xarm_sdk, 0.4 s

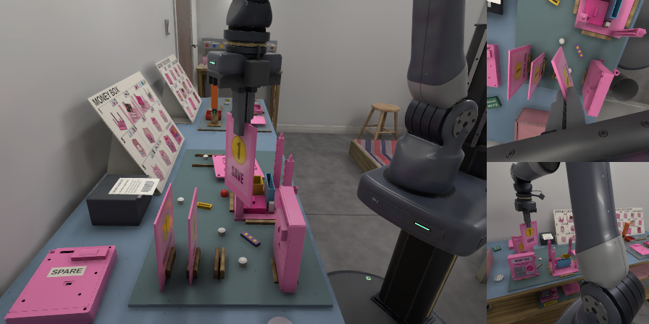R 540 -94 279, 2 0 -100, -100 2 -2, 2. Base. Camera 797 305 443, -49 -75 -44, -84 53 4
arm.set_servo_cartesian([540.1, -94.0, 278.8, -178.9, 0.1, -91.0])
arm.set_gripper_position(14)
base.move(0.0, 0.0, 0.0)

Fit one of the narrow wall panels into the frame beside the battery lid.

arm.set_servo_cartesian([481.7, -125.0, 329.3, -179.6, 0.0, -58.8])
arm.set_gripper_position(2)
